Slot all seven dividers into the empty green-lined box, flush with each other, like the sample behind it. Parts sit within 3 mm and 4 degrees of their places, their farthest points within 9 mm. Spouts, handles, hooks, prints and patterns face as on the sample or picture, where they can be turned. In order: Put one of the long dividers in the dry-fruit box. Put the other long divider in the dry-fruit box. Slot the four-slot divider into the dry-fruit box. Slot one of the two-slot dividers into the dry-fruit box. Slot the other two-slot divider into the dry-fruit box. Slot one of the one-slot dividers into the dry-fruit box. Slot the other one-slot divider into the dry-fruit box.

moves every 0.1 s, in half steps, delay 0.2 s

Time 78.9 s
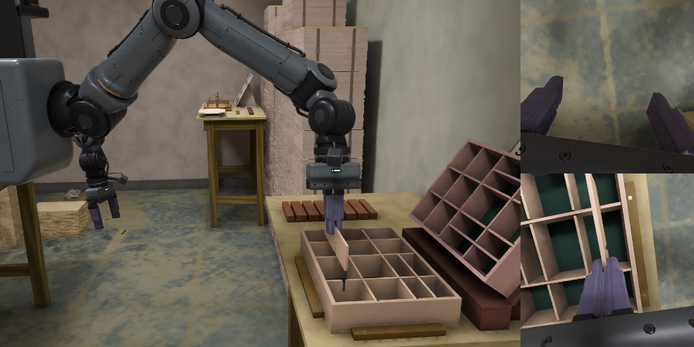C515 R536584442502597475400500492003e466480471 L371639604514599497478501403094e294543618

R502528484
R501516498
hold
hold
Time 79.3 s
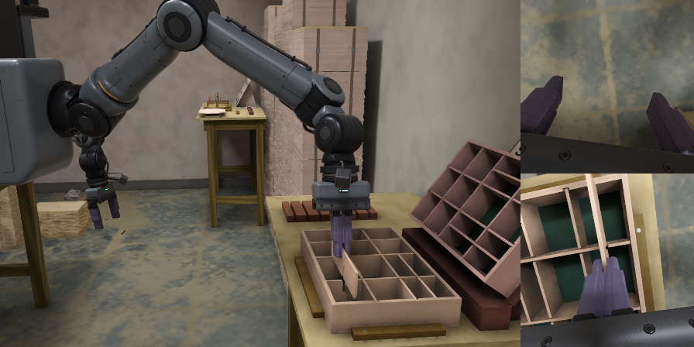C515 R538589432502597475400500492003e469485467 L370639604514599497478501403094e294543618

hold
hold
R500502500
R501506498
R500508500
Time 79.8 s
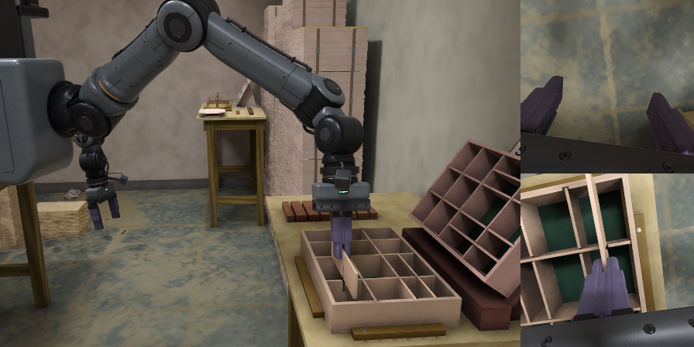C515 R538590432502597475400500492003e469486467 L371639604514599498478501403094e294543618

R500510500
R500512500
R500512500
R500512500
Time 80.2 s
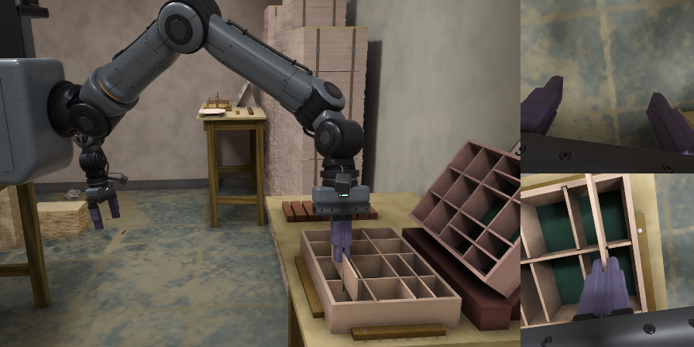C515 R538591432502597475400500492003e469487467 L371639604514599497478501403094e294543618

R500514500
R500514500
R499512502
R500512500
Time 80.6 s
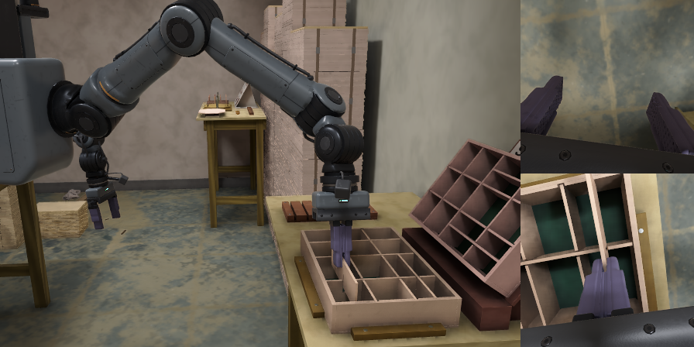C515 R538594432502597475400500492003e470488466 L371639604514599497478501403094e294543618

R500514500
R500512500
R500512500
R500512500
